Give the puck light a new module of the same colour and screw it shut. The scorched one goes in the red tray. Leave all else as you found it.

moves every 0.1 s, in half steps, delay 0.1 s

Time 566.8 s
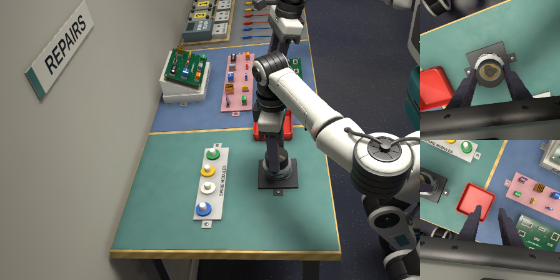C540 R518651485471596496485500599038e565617550 L513676427500600500481500402057e548619362

L499494502500392500500
L500494500500392500500
L500494500500394500500
L500494500500394500500
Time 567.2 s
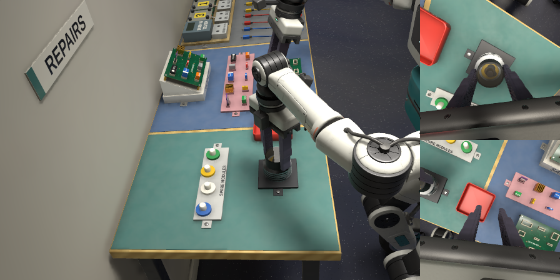C540 R518651485471596496485500599038e565617550 L513676427500600500559500419057e548619362

L500494500500394500500
L500494500500394500500
L500494500500400500500
L500494500500436500500
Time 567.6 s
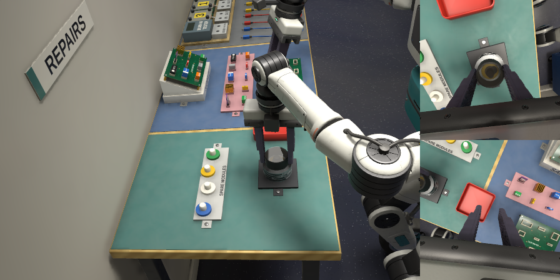C540 R518651485471596496485500599038e565617550 L513676428500600500599500488057e548620362

L500494500500476500500
hold
hold
L500500500
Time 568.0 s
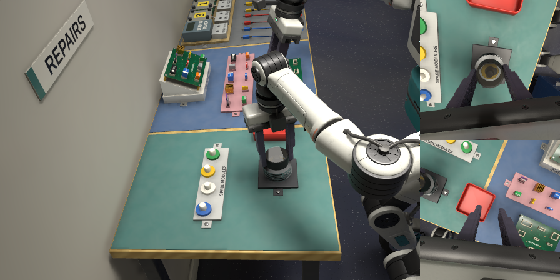C540 R518651485471596496485500599038e565617550 L513676428500600500599500517057e548620362

hold
hold
hold
L500500500500500500511
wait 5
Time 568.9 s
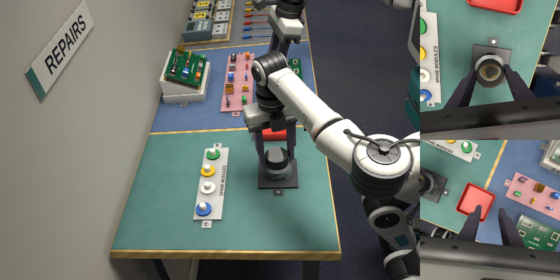C540 R518651485471596496485500599038e565617550 L513676428500600500599500517069e548620362

L502500501500502500500
L500498500500530500500
L500496500500572500500
L501498498500594500500
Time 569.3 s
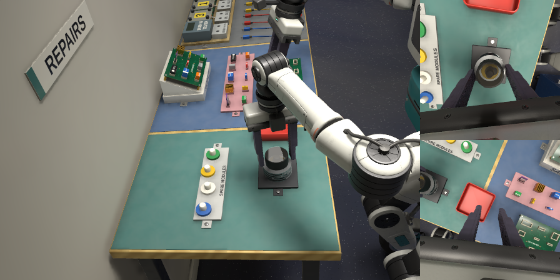C540 R518651485471596496485500599038e565617550 L513676428500600500600500507068e548620362

L501500498500598500500
L500502500500600500500
L499502502500600500500
L500500500500598500500
